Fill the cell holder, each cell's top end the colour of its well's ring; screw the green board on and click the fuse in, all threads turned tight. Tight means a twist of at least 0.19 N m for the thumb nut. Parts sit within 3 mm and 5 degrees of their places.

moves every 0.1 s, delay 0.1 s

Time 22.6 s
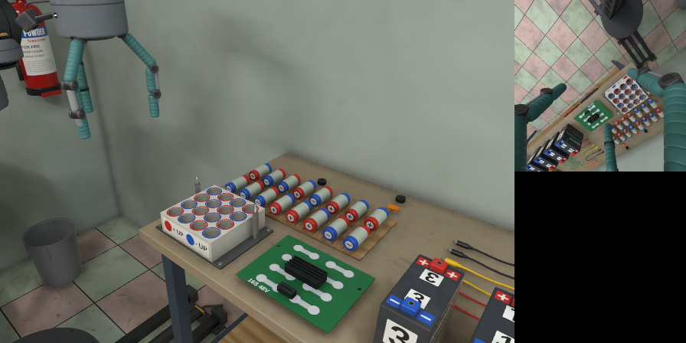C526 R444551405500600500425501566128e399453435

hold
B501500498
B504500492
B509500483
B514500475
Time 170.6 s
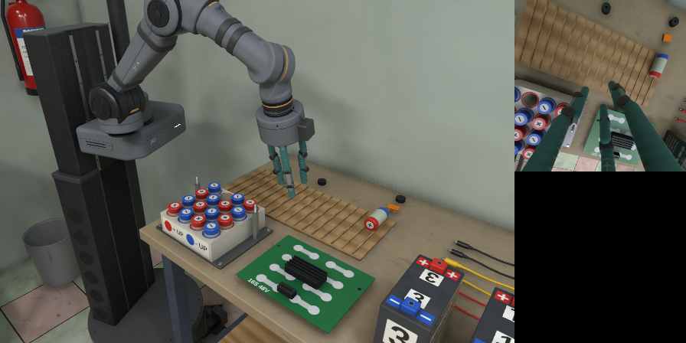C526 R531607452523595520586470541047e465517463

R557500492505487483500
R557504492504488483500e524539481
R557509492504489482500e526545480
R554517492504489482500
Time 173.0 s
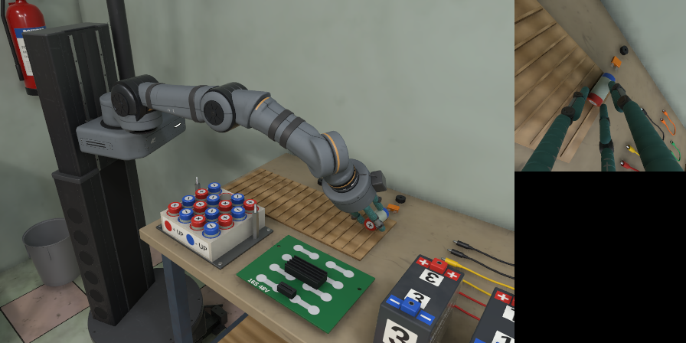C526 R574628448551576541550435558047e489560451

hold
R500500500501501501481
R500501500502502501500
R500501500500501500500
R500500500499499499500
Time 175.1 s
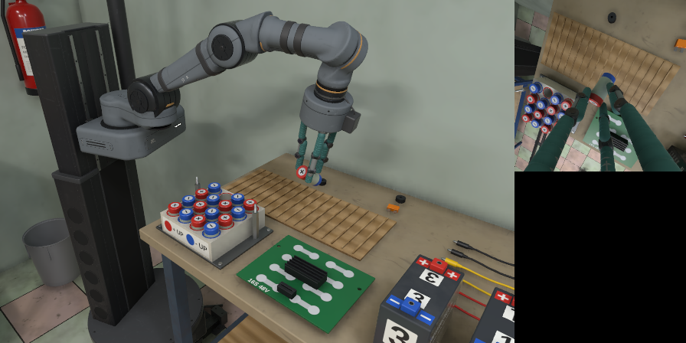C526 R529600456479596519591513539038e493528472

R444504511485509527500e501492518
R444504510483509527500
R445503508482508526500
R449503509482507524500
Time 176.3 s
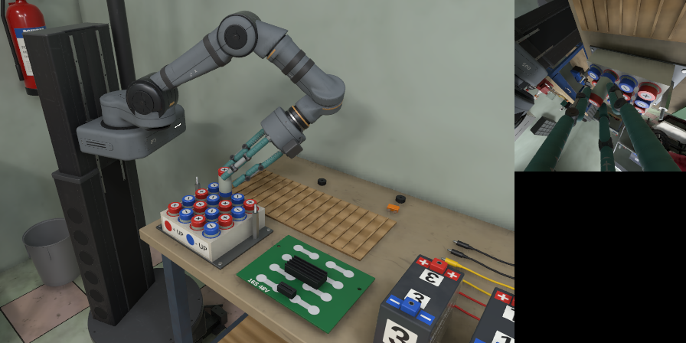C526 R488607463425565490565576499038e495528483

R500500500
hold
hold
R500501500499500500500
R500503500498500501500
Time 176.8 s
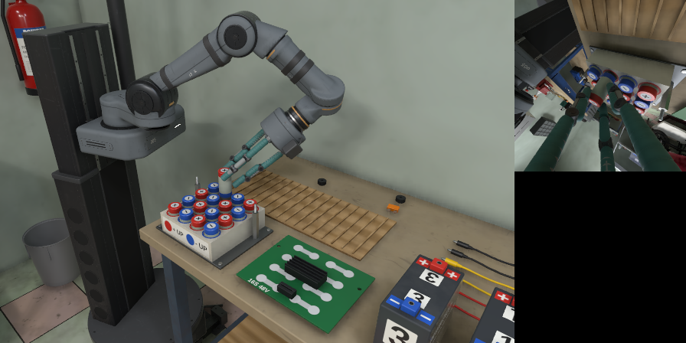C526 R488608463425565490566575499038e495528483

R500505500
R500505500
R500507500500500499500
R500509500500500497500
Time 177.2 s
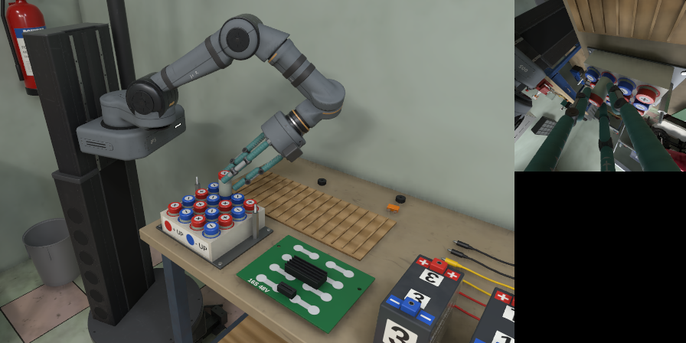C526 R488610463425565489565576498038e496529483

R500508500501499492500
R500507500503499486500
R501507500504499478500
R502507500505499473500
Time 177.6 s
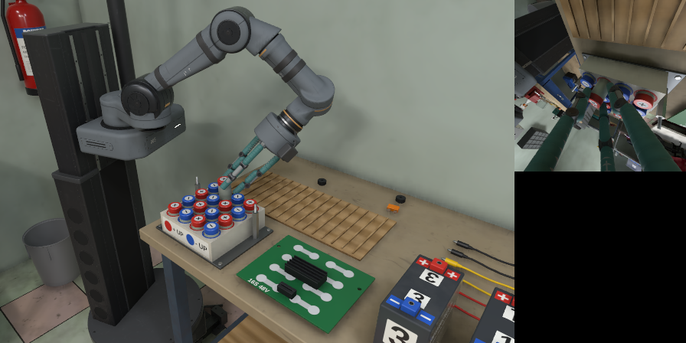C526 R487614463438578490578562501038e487522482

R502506500505499470500
R502506500505499469500
R501506500505499471500
R501506499505500474500
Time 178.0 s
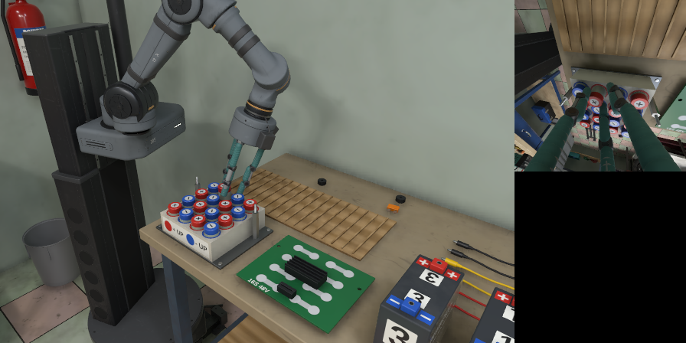C526 R488617464477597496597523506038e461507478

R501505499503501480500
R501503499502500487500
R502501500501499493500
hold
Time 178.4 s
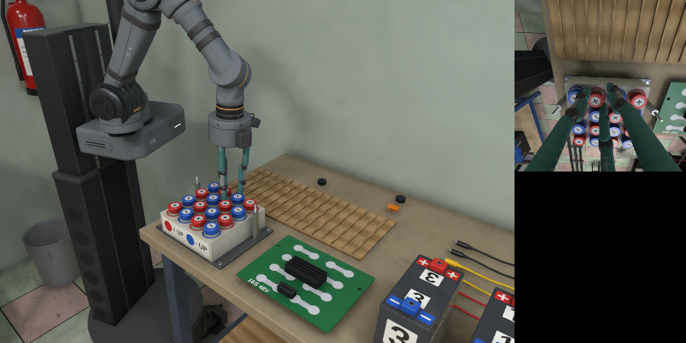C526 R487618463498600500600502506038e449503477

hold
hold
R502500500500500499500
Re496503498
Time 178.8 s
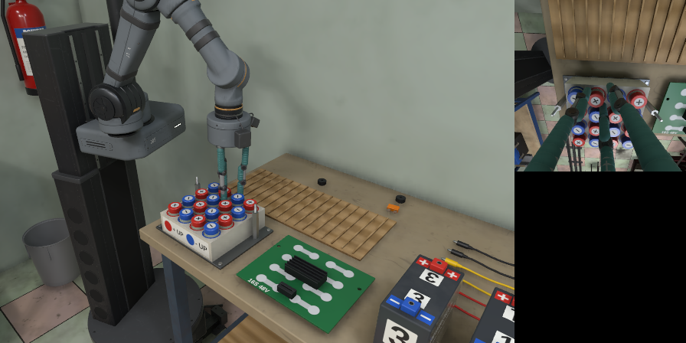C526 R487618463498600499600502506038e449503477

hold
R502499500
hold
hold
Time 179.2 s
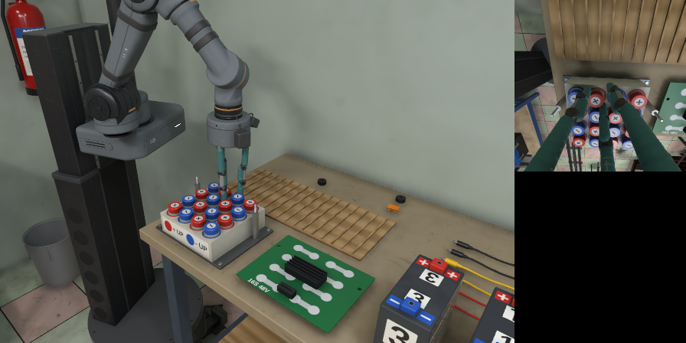C526 R487618463498600499600502506038e448504476

R502499500500498499525
R502499500500497499500
hold
R500499500500499500500
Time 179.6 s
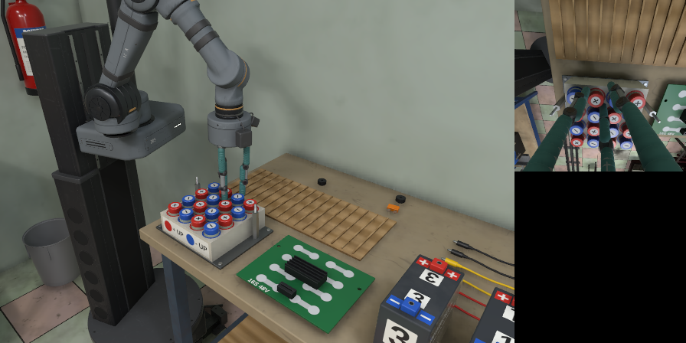C526 R488618463498600499600502509050e448504477

R500494500
R500487499
R502475495500498500500
R507467488500496499500
